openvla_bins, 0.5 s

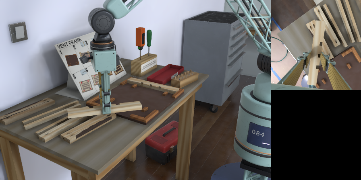R -122 62 1154, 0 92 40, -26 -38 89, 43. Camera 627, -1 -91 -40

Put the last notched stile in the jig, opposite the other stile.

142 113 177 130 195 158 35
